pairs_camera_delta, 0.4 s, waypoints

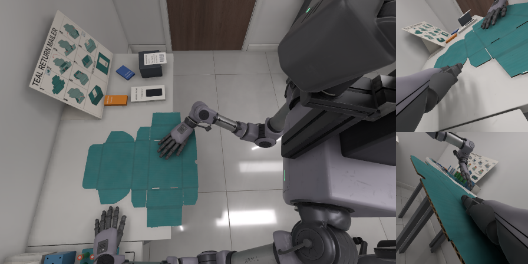R -100 80 966, -30 64 71, -61 45 -66, 30, tips 55 104 74, 30 144 96, 5 154 100, -20 146 96, -44 122 86. L -302 398 759, -6 33 94, 30 91 -30, 29, tips 55 -104 74, 30 -143 97, 5 -153 102, -20 -145 98, -44 -123 85. Base. Camera 1667, 3 -40 -91

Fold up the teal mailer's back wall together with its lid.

R: position x=+2 y=+2 z=+7 rotation rx=+0.3 ry=+0.6 rz=-0.1 grip=-1 thumb thumb_x=-1 thumb_y=+0 thumb_z=+0 index index_x=+0 index_y=-1 index_z=+2 middle middle_x=+0 middle_y=-1 middle_z=+2 ring ring_x=+0 ring_y=-2 ring_z=+2 little little_x=+0 little_y=+0 little_z=+0 | L: position x=-1 y=+5 z=+10 rotation rx=-0.1 ry=+0.0 rz=+0.2 grip=-1 thumb thumb_x=+1 thumb_y=+0 thumb_z=+0 index index_x=+0 index_y=+0 index_z=+0 middle middle_x=+0 middle_y=+1 middle_z=+1 ring ring_x=+0 ring_y=+0 ring_z=+0 little little_x=+0 little_y=+0 little_z=-1 | base forward=+0 left=+0 turn_left=+0.0
